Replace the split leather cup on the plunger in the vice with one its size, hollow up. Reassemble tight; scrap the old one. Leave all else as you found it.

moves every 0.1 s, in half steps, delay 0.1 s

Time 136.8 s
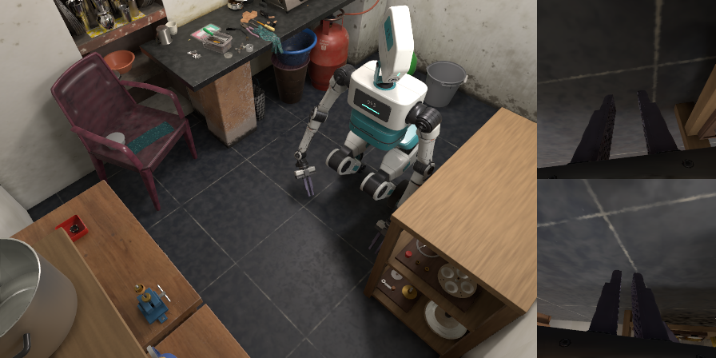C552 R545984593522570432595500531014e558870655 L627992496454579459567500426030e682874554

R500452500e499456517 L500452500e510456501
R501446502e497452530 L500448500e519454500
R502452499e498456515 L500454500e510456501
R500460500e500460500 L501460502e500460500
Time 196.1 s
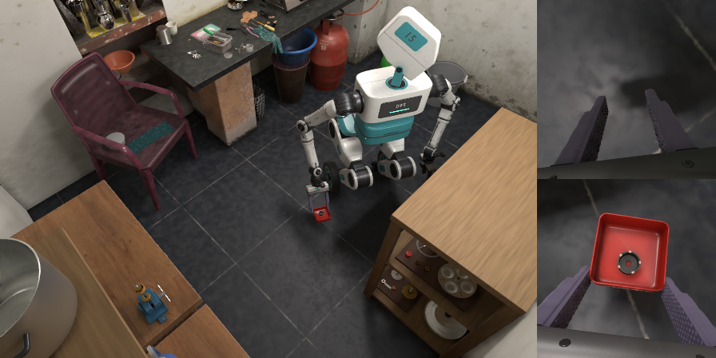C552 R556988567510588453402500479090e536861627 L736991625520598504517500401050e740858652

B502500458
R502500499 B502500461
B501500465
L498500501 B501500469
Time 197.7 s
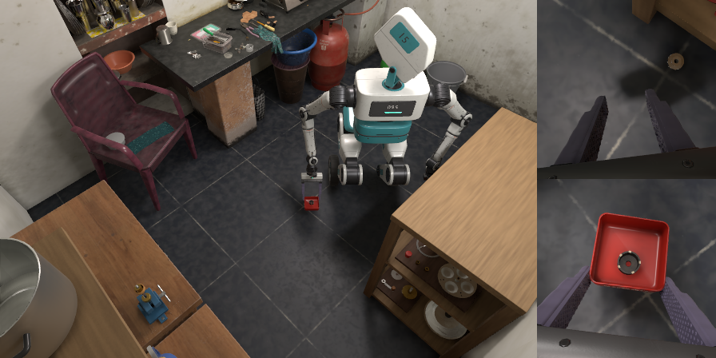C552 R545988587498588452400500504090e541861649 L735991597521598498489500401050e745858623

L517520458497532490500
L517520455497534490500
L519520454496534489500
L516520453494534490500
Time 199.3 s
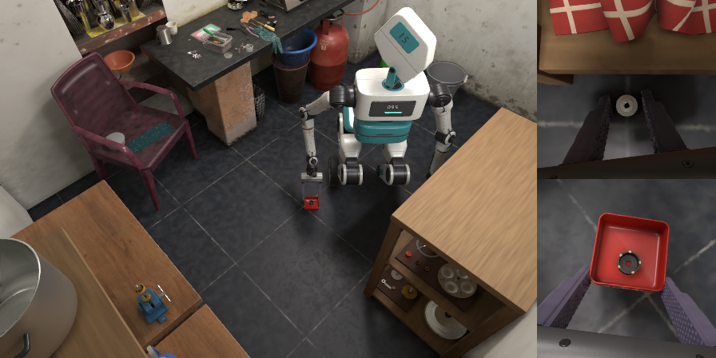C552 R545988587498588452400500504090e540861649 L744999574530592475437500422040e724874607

hold
hold
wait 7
L499500498
hold
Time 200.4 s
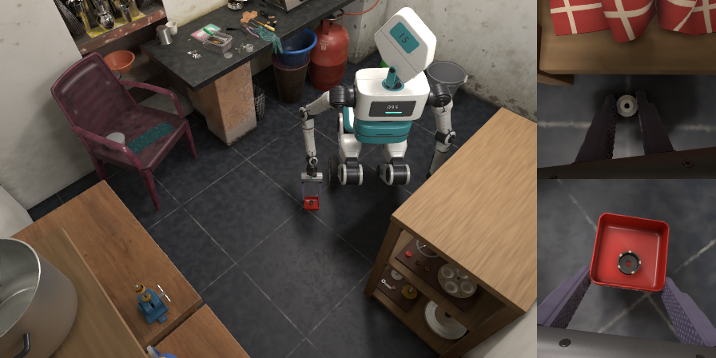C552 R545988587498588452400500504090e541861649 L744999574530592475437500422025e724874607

hold
hold
L499482503
L494464506500504500500
L487462505500514500500
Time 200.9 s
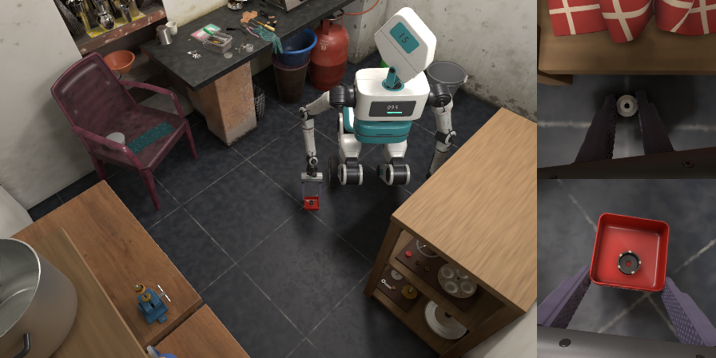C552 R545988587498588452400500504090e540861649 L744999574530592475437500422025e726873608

L480470502500526500500
L478476502500532500500
L476480503500534500500
L474482504498536501500
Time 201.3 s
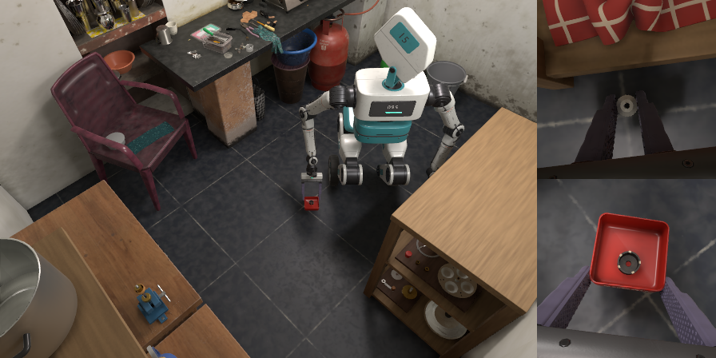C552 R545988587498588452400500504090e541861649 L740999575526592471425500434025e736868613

L475482508498536501500
L473480509500534500500
L472480512500534500500
L472480516500536500500
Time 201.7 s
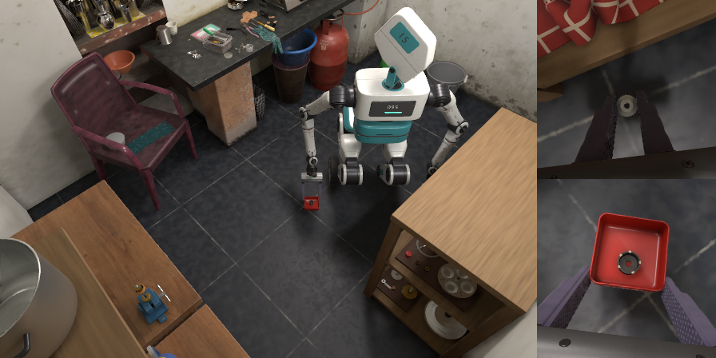C552 R545988587498588452400500504090e541861649 L734997576517592465410500456025e741864615

L470480520500536500500
L470480520500534500500
L472482519498532501500
L479486515500526500500
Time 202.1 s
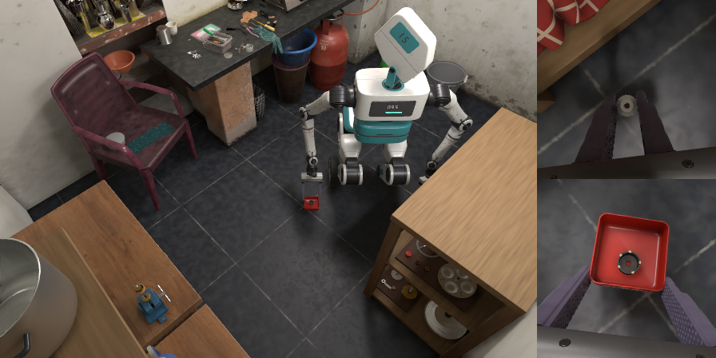C552 R545988587498588452400500504090e541861649 L728993580508592462402500481025e745860617

L484490512500518500500
L491494505501510502500
hold
hold
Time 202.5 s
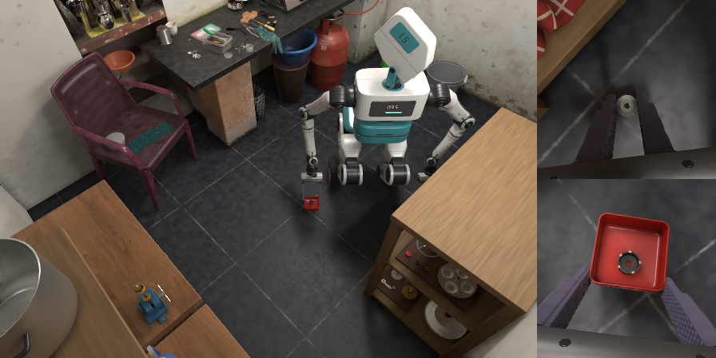C552 R545988587498588452400500504090e541861649 L724991583502592461400500496025e747858618

hold
hold
R500496500 L499496498
R500488500e500488500 L499490498e500490500
R500480500e504480500 L500482500e497480499
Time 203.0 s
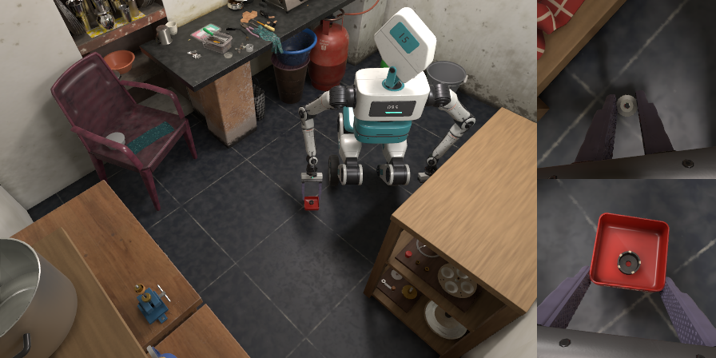C552 R545988587498588452400500504090e540860649 L724990583501592461400500496025e748857618

R500474500e504474500 L500474500e497474499
R500468500e503468501 L500466500e498466501
R500460500e498460501 L500458500e501460502
R502452499e490454499 L500454500e504456500
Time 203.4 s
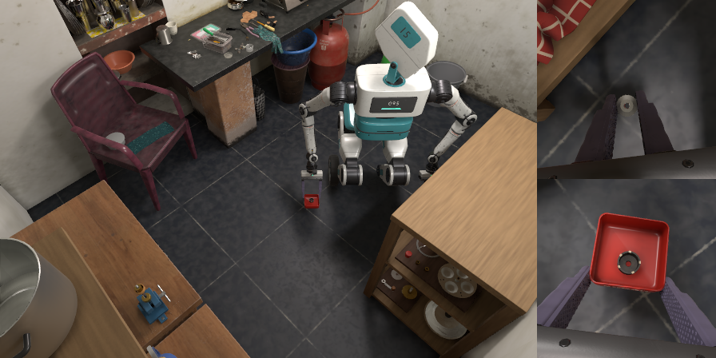C552 R545981587498588452400500504090e540855649 L724983583501592461400500496025e747852618

R502448499e483450499 L500450500e506454499
R500452500e490452499 L502452499e504454500
R500456500e497456499 L501456502e500456500
R500454500e498456501 L500456500e500456500
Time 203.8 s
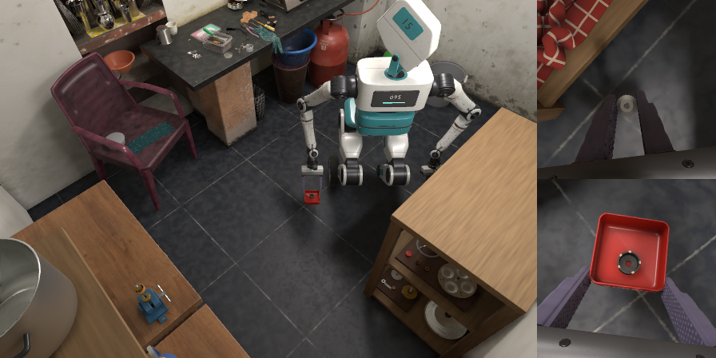C552 R545970587498588452400500504090e538844649 L725973583501592461400500496025e749841618

R499456498e498456501 L500456500e500458500
R500460500e503460501 L500460500e498460501
R502460499e503460501 L498460501e498460501
R500458500e500458500 L498458501e500458500
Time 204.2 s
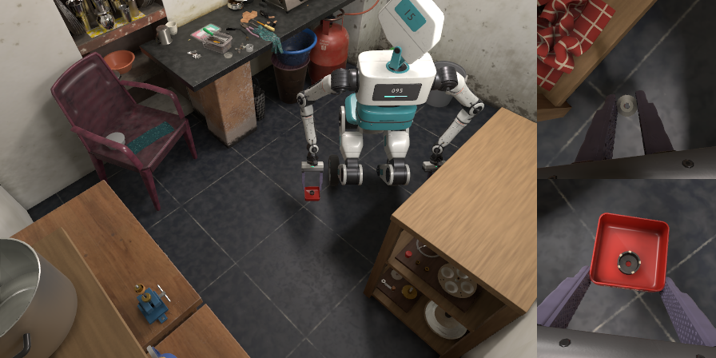C552 R545961587498588452400500504090e538835649 L725964583501592461400500496025e749832618

R500458500e503458501 L500458500e500460500
R500458500e501458502 L502458499e500458500
R500460500e501460502 L500460500e500460500
R499460498e500460500 L500460500e500462500
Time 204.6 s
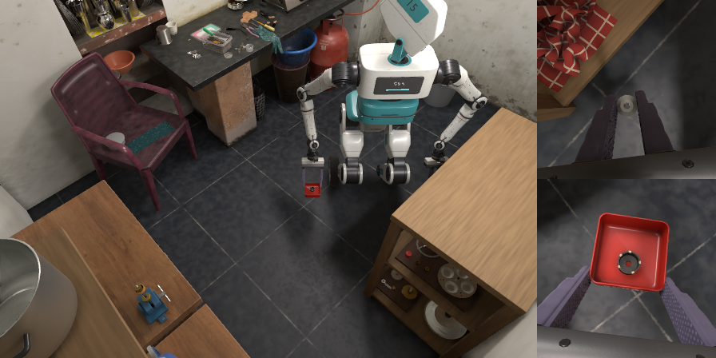C552 R545952587498588452400500504090e538825649 L725954583501592461400500496025e749823618

R500460500e503460501 L500462500e497462499
R500458500e500458500 L500458500e500460500
R500458500e500460500 L497458499e500460500
R500460500e503460501 L500460500e498462501
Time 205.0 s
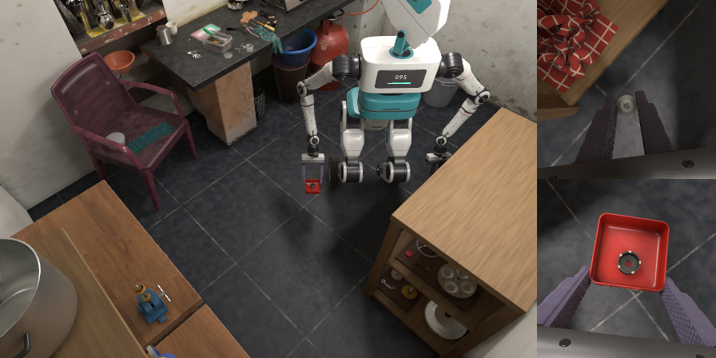C552 R545943587498588452400500504090e538817649 L724945583501592461400500496025e749814618

R500460500e503460501 L500460500e498460501
R502458499e498458501 L500458500e500458500
R499458498e500460500 L500460500e500460500
R500460500e501460502 L500460500e499460498
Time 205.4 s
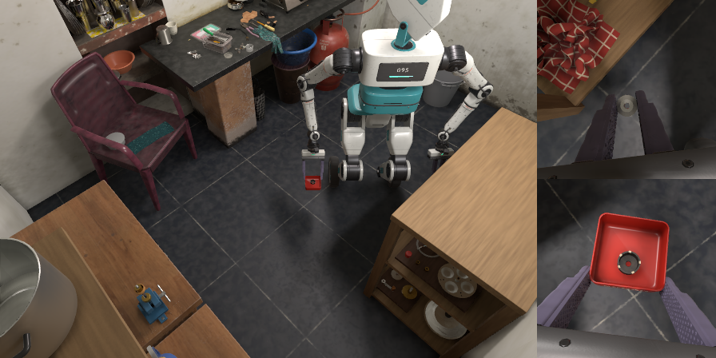C552 R545934587498588452400500504090e538808649 L724936583501592461400500496025e749805618

R500460500e500460500 L500458500e500460500
R500460500e500460500 L500458500e500460500
R500460500e503460501 L500462500e497462499
R500460500e503460501 L500462500e497462499
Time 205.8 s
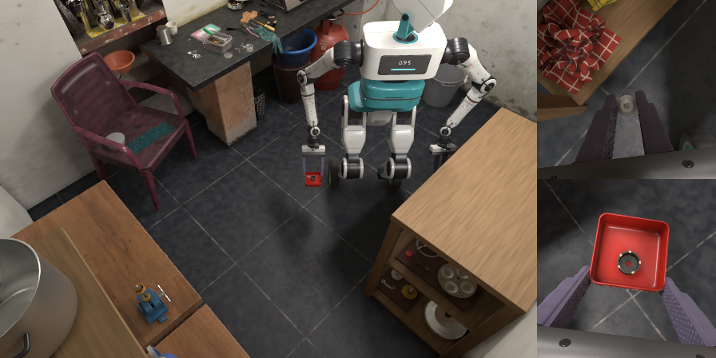C552 R545925587498588452400500504090e538799649 L724927583501592461400500496025e749796618

R500458500e500458500 L500458500e500458500
R500456500e500458500 L500456500e500458500
R502458499e503458501 L500458500e500458500
R500460500e503460501 L500460500e498460501
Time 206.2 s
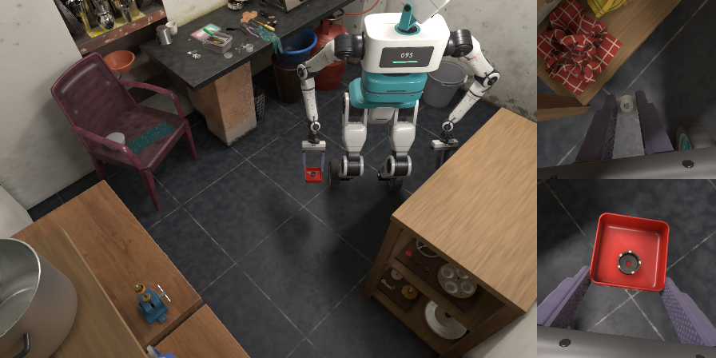C552 R545916587498588452400500504090e538790649 L724918583501592461400500496025e749787618

R499464498e508464502 L500464500e496464500
R500470500e518470503 L500470500e491468501
R502478499e515476502 L500478500e493476500
R500484500e505486501 L502486499e497486499
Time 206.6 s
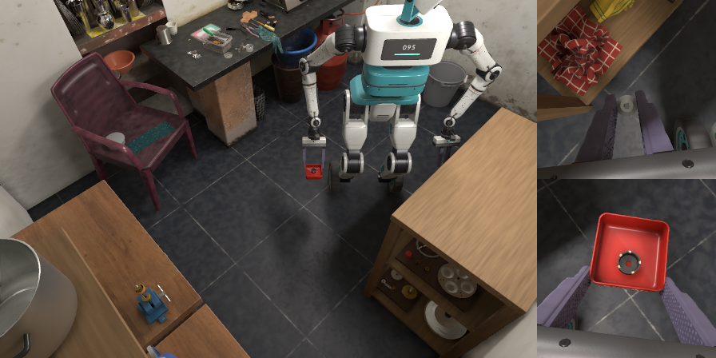C552 R545909587498588452400500504090e540782649 L724911583501592461400500496025e748779618

Le500494500
L500496500
hold
hold
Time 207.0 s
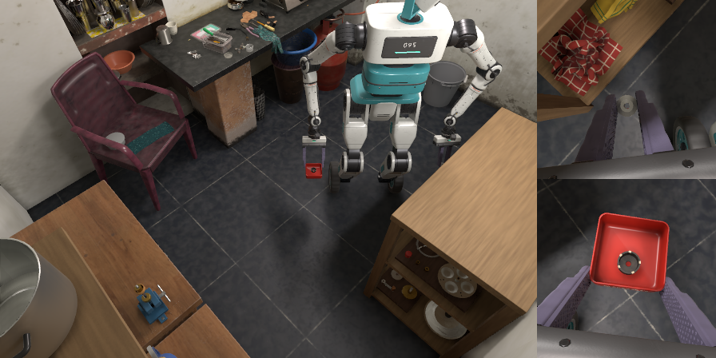C552 R545907587498588452400500504090e541780650 L724910583501592461400500496025e747777618

hold
B497500497
B489500488
B476501475
B462501462
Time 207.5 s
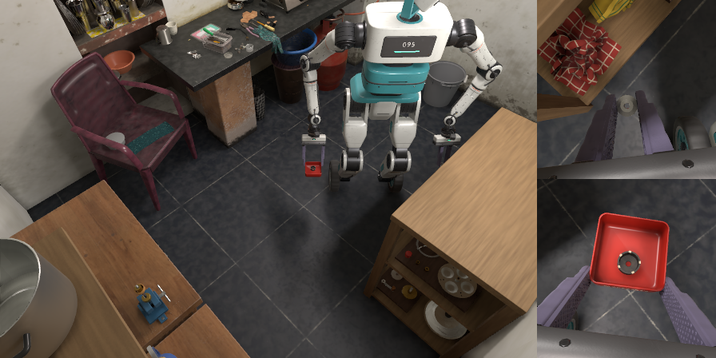C552 R545907592497588452400500507090e541780653 L724910584500592462400500498025e747777618

L499500498 B451502451
B444503443
R500498500 B440503439
B439503438
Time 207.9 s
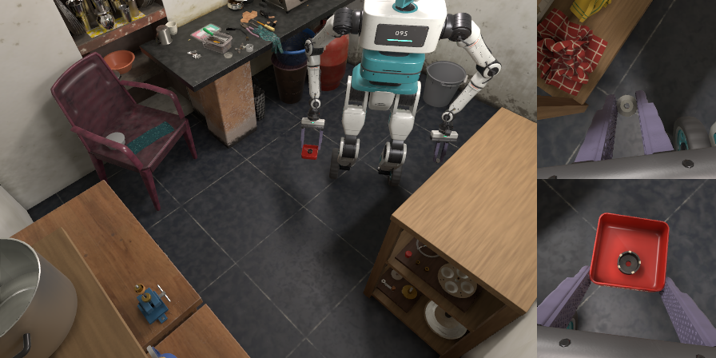C552 R544907628490588453402500522090e549780685 L720910592494592462401500514025e748777622

L500498500 B442503441
B448503446
B456502455
B467502467
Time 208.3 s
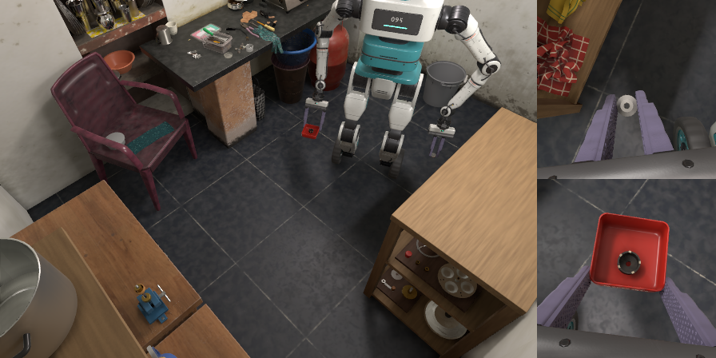C552 R550907668482587455408500538090e566780725 L717910602488592463405500531025e750777627

B481501480
L501500502500500500500 B494500491
R499502498 B503500490
B507500478
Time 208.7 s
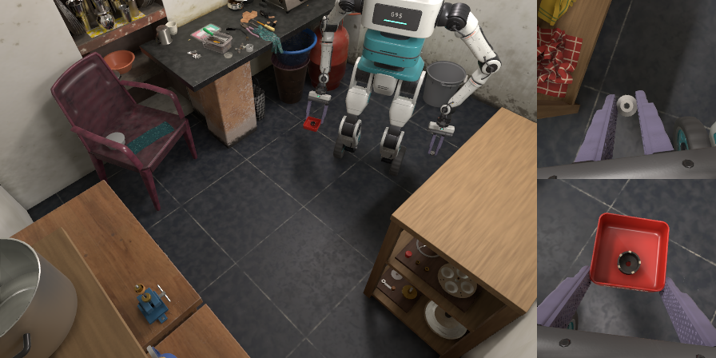C552 R553907679479587456410500544090e575780739 L716910605486592464407500536025e751777628

B509500463
L499500498 B511499450
R501500502 B514499439
B516499432
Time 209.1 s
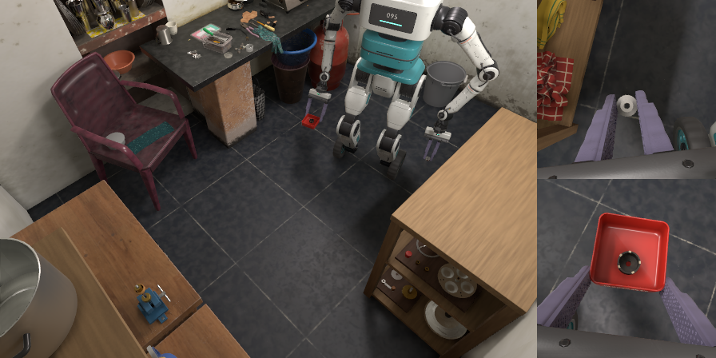C552 R553907687474588459416500554090e579780743 L705910593481592466412500547025e744777615

B516499428
R500498500 L500500500 B516498427
B516499430
B515499436
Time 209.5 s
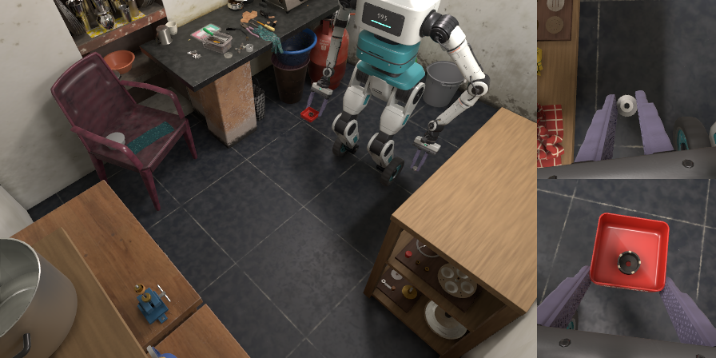C552 R554907702466588466430500571090e592780750 L682910576474592471424500565025e726777590

B513499444
B510499454
B507500467
B504500482
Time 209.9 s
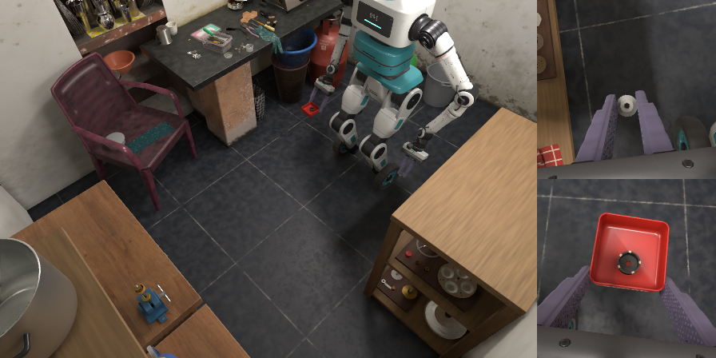C552 R557907712461588472442500581090e603780754 L663910568470592475436500577025e707777573

R499500498 B503500495
L503500501 B505500501
B511500501
L500500500 B519500500
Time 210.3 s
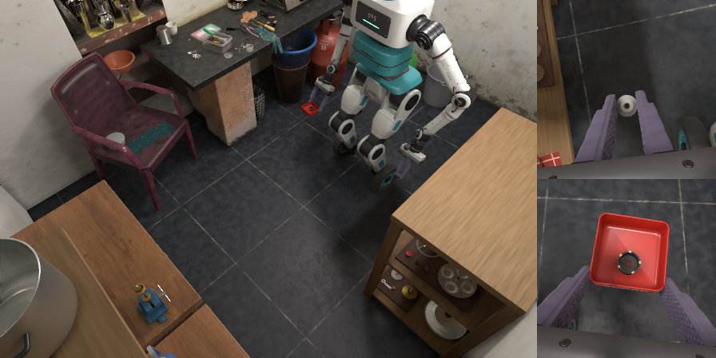C552 R556907712460587473444500583090e604780754 L660910566470592476437500578025e702777569

B526500500
B532500501
B538500501
B544500501
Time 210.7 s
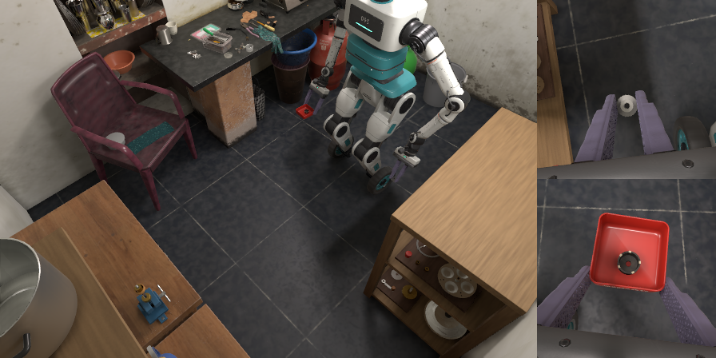C552 R546907705460587473443500582090e595780748 L650910560470592476437500578025e694777564

B549500501
B554500501
B558500501
B561500502
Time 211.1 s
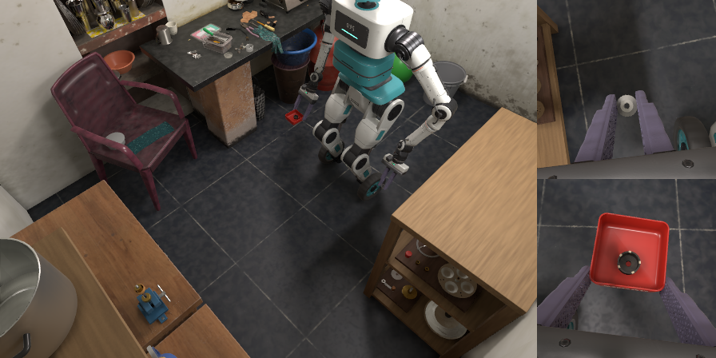C552 R527907693460588472443500582090e578780736 L632910547470592476437500577025e677777552

B565501502
B568501502
B570500501
B571500501
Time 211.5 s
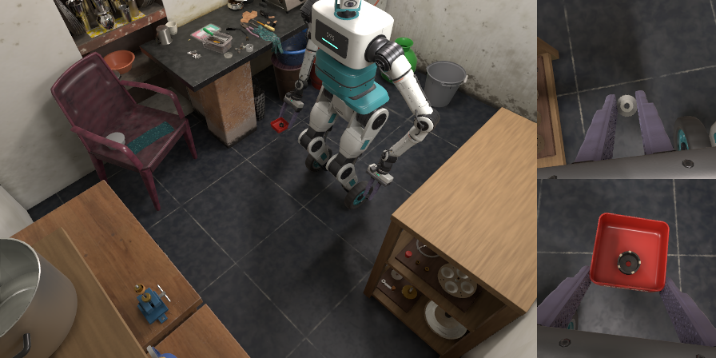C552 R503907676460588472443500582090e554780720 L609910531470592475436500577025e654777536

B572500502
B572500502
B572500502
B571500502
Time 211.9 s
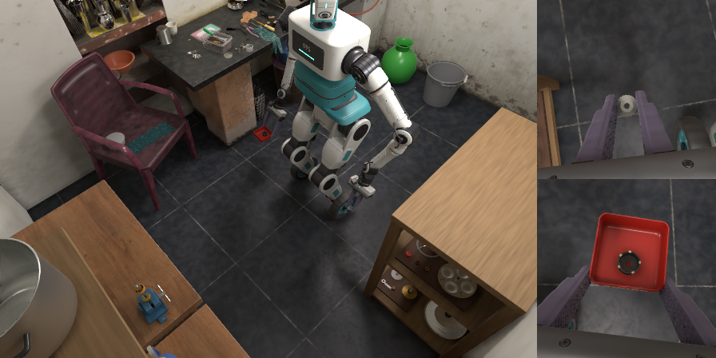C552 R477907657461588472442500582090e527780702 L584910513470592475436500577025e628777519

B569500502
B567500501
B564500501
B561500501
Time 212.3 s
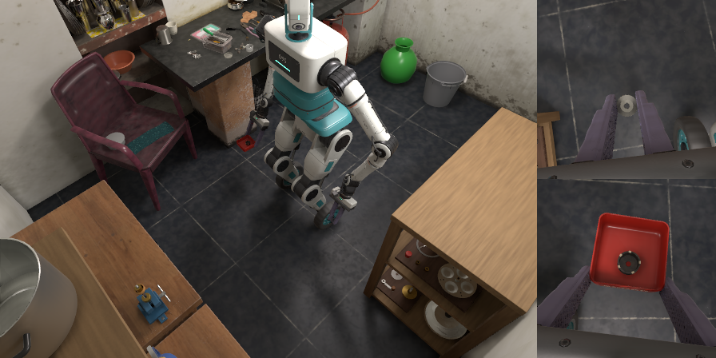C552 R452907640461588472442500581090e502780684 L559910496470592475436500576025e604777502

B556500502
B552500501
B547500501
B542500501
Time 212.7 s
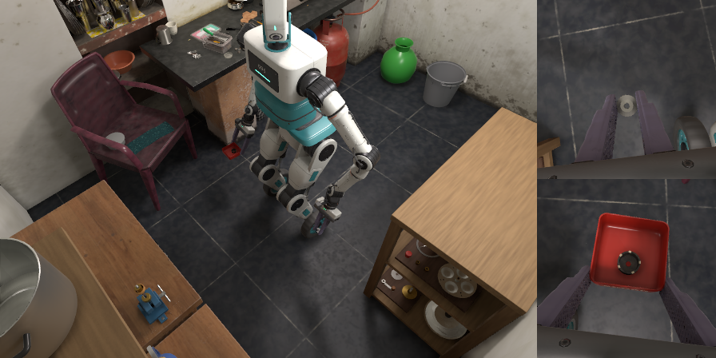C552 R432907625461588472442500581090e481780669 L540910482470592475435500576025e584777487

B536500501
B530500501
B524500501
B518500500
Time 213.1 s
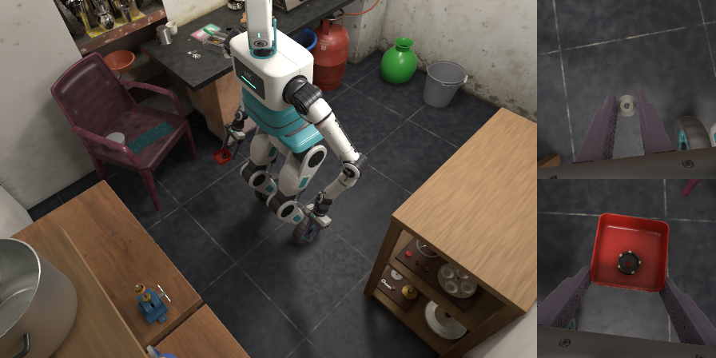C552 R420907616461588472441500581090e467780660 L528910473470592475435500576025e571777478

B511500500
hold
hold
hold
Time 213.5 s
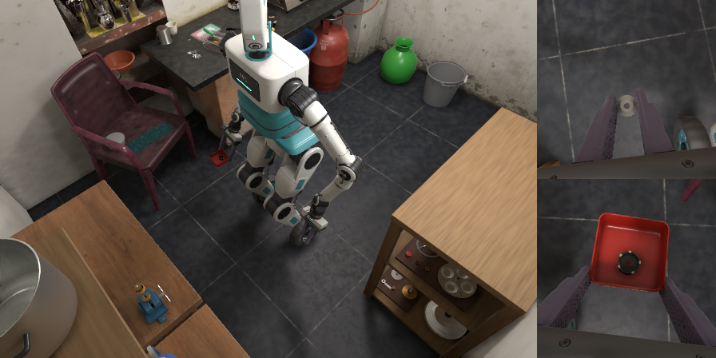C552 R417907614461588472441500581090e463780656 L525910471470592475435500576025e566777475

hold
hold
R476494487 L454496502505502509500
R448488471 L406494502510502517500
R424482462 L384490504513502522500
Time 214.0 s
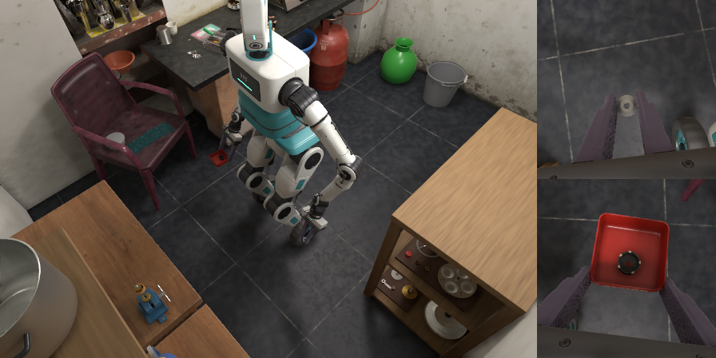C552 R415907613461587471441500581090e460780657 L521910471468592476436497576025e566777475

R413476456 L380484506514504524500
R409472452500498500500 L378476505516506523500
R411468448 L373470506516506523500
R414462446 L371464509518508522500
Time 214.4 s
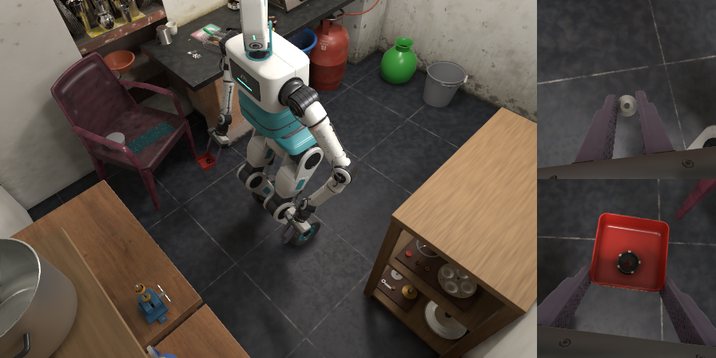C552 R397902603461587472441500581090e438778657 L495906472452587487440478577025e560780473

R418458444 L369458510517510520500
R421456442 L369452510517512520500
R423452441 L373446513517514520500
R427448439 L375440514517516518500
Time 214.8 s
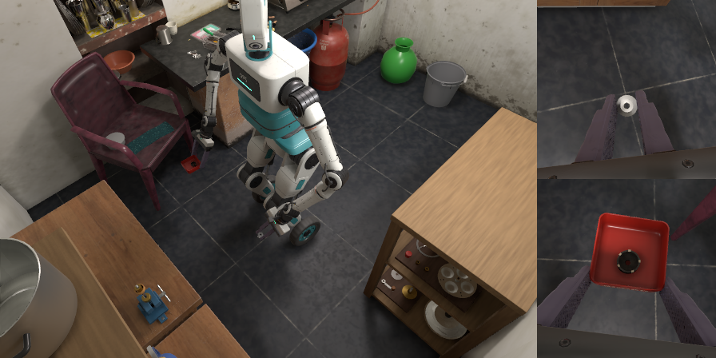C552 R379893591461587472441500581090e419774653 L467898474439579502450460577025e551783469

R431444439500498500500 L379436516515516514500
R434442437 L385430515514518512500
R437438437 L393426515513518511500
R442436434 L400424513511520507500
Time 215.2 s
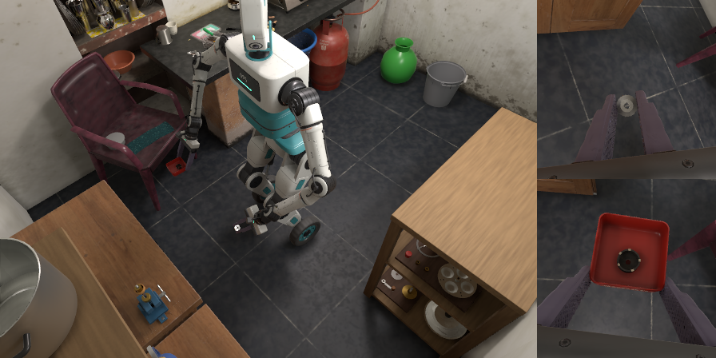C552 R363881578461588471440499580090e406769647 L440884478431570518465446576025e537781459

R445434435 L407424511509520504500
R448432433 L414422507507520503500
R453428433 L421422505504520500500
R459426431e475488470 L430422500501520497500
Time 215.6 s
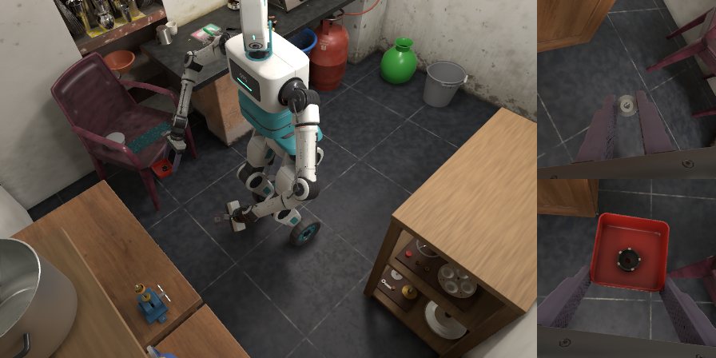C552 R351867564461588471440500580090e397764641 L420867480433566533479439577025e520772449

R464426431498498501500 L437422496499518494500
R468424431 L443422490495516491500
R470422430 L449424484492514491500
R477420430 L455426480489512490500
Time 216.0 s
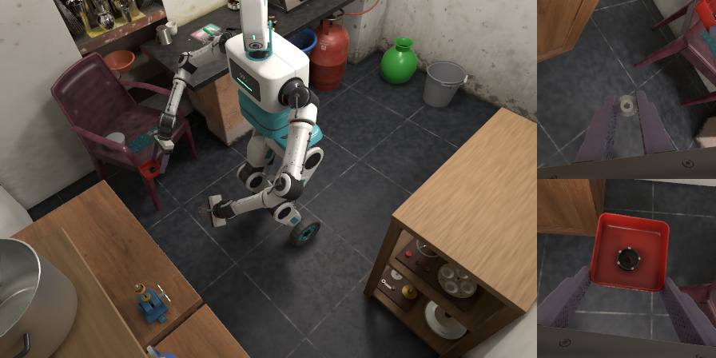C552 R343851549461587471439500579090e392761633 L406850479441569541487441579025e504757442

R481420430 L460426475487510489500
R489418430 L463424469483506487500
R493418430 L468424466483504487500
R499418428500498500500 L472424461481500488500
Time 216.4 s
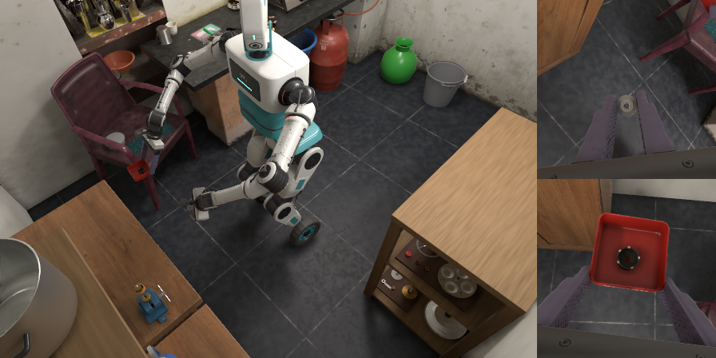C552 R339833533461587471439500580090e386758623 L397834474450578538488450586025e492739439

R506420429 L474426457481498488500
R512420430 L478424455479496489500
R517420431 L482424455478492490500
R524420430 L485422455478490490500
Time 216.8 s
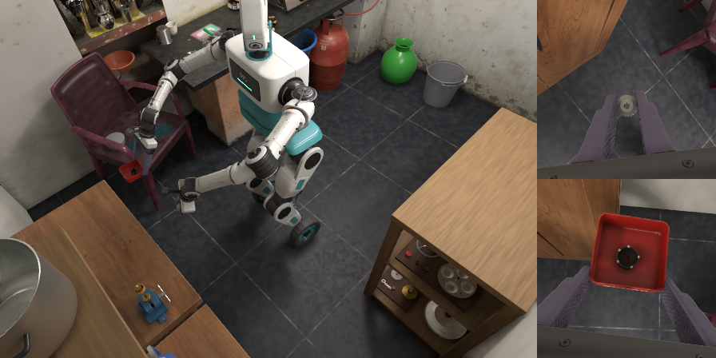C552 R340815518462588471439500579090e382754611 L391817465457586526483464592025e485721440

R531422430 L489422453479490492500e489440513
R537424434 L490424452479488492500e497452511
R543424435500498500500 L492424456478486494500e498450513
R548428436 L493424457479486496500e502456511
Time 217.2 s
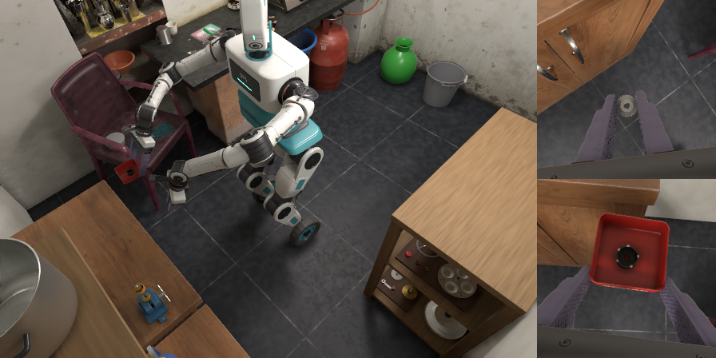C552 R346798503462587471439500579090e381749597 L389801455461592508473481595025e483707443

R550434440 L497426460482486497500e503462510
R541448452 L499430463483484499500
R529462467 L499436468484486500500
R516480484 L500460481490492499500
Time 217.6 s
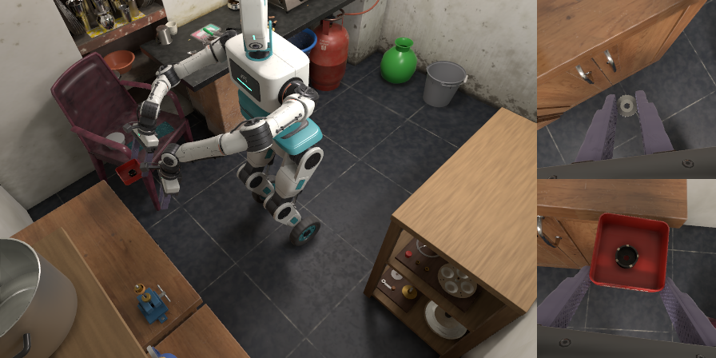C552 R356784490462588470438500578090e382743584 L388784446463593490462495593025e483698446

hold
hold
hold
hold
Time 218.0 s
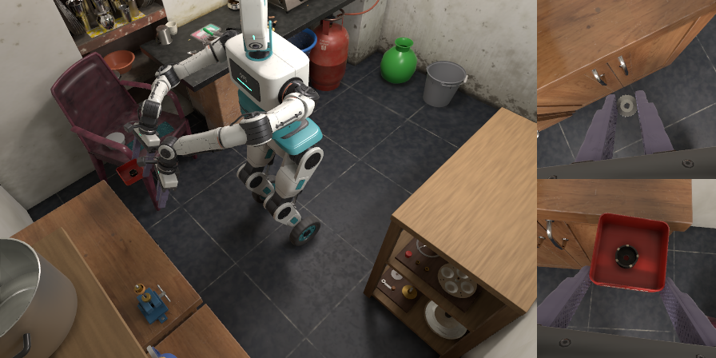C552 R358782488462588470438500578090e382741581 L388779443464592484459500591025e483694447

hold
hold
L501502502
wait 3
B502500500
